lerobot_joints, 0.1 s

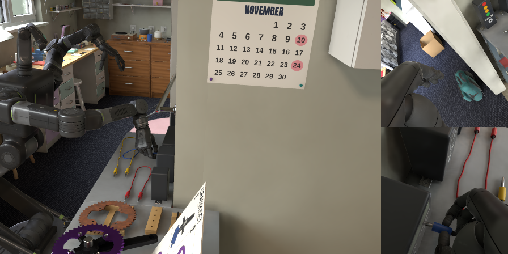R joints 94 18 -89 71 -119 94 -24, 649 -114 873, 41 30 -86, -4 -94 -34, 1, tips 17 35 106, 18 58 109, 6 45 63, -10 43 56, -22 42 51. L joints 53 115 -8 122 112 -80 26, 314 394 1130, 0 0 -100, -100 0 0, 96, tips 15 12 123, 21 -106 124, 4 -106 125, -13 -107 122, -28 -104 102. Torso joints 216. Base. Camera 895 -1562 1578, -6 93 -36, 100 8 4
{"right_j1.pos": 93.8, "right_j2.pos": 17.5, "right_j3.pos": -88.7, "right_j4.pos": 70.6, "right_j5.pos": -118.9, "right_j6.pos": 94.0, "right_j7.pos": -23.9, "right_grip.pos": 1, "right_thumb_x.pos": 16.6, "right_thumb_y.pos": 35.1, "right_thumb_z.pos": 106.0, "right_index_x.pos": 18.4, "right_index_y.pos": 57.8, "right_index_z.pos": 109.2, "right_middle_x.pos": 6.1, "right_middle_y.pos": 44.7, "right_middle_z.pos": 62.7, "right_ring_x.pos": -10.0, "right_ring_y.pos": 43.2, "right_ring_z.pos": 56.0, "right_little_x.pos": -22.0, "right_little_y.pos": 41.8, "right_little_z.pos": 50.6, "left_j1.pos": 53.5, "left_j2.pos": 114.6, "left_j3.pos": -8.1, "left_j4.pos": 122.0, "left_j5.pos": 112.1, "left_j6.pos": -79.6, "left_j7.pos": 26.1, "left_grip.pos": 100, "left_thumb_x.pos": 15.0, "left_thumb_y.pos": 12.0, "left_thumb_z.pos": 123.1, "left_index_x.pos": 21.1, "left_index_y.pos": -105.6, "left_index_z.pos": 124.2, "left_middle_x.pos": 4.0, "left_middle_y.pos": -106.2, "left_middle_z.pos": 125.3, "left_ring_x.pos": -12.6, "left_ring_y.pos": -106.9, "left_ring_z.pos": 121.5, "left_little_x.pos": -28.2, "left_little_y.pos": -104.4, "left_little_z.pos": 102.2, "t1.pos": 216.3, "forward.pos": 0.0, "left.pos": 0.0, "turn_left.pos": 0.0}

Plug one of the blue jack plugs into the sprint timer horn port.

{"right_j1.pos": 94.0, "right_j2.pos": 17.1, "right_j3.pos": -88.5, "right_j4.pos": 70.1, "right_j5.pos": -118.7, "right_j6.pos": 94.1, "right_j7.pos": -24.0, "right_grip.pos": 0, "right_thumb_x.pos": 21.0, "right_thumb_y.pos": 52.6, "right_thumb_z.pos": 95.5, "right_index_x.pos": 22.6, "right_index_y.pos": 38.9, "right_index_z.pos": 95.3, "right_middle_x.pos": 6.1, "right_middle_y.pos": 44.7, "right_middle_z.pos": 62.6, "right_ring_x.pos": -10.2, "right_ring_y.pos": 43.0, "right_ring_z.pos": 55.9, "right_little_x.pos": -21.6, "right_little_y.pos": 41.8, "right_little_z.pos": 50.5, "left_j1.pos": 53.6, "left_j2.pos": 114.5, "left_j3.pos": -8.2, "left_j4.pos": 121.9, "left_j5.pos": 112.1, "left_j6.pos": -79.6, "left_j7.pos": 26.0, "left_grip.pos": 100, "left_thumb_x.pos": 15.0, "left_thumb_y.pos": 12.0, "left_thumb_z.pos": 123.1, "left_index_x.pos": 21.1, "left_index_y.pos": -105.6, "left_index_z.pos": 124.2, "left_middle_x.pos": 4.0, "left_middle_y.pos": -106.2, "left_middle_z.pos": 125.3, "left_ring_x.pos": -12.6, "left_ring_y.pos": -106.9, "left_ring_z.pos": 121.5, "left_little_x.pos": -28.2, "left_little_y.pos": -104.3, "left_little_z.pos": 102.2, "t1.pos": 216.3, "forward.pos": 0.0, "left.pos": 0.0, "turn_left.pos": 0.0}
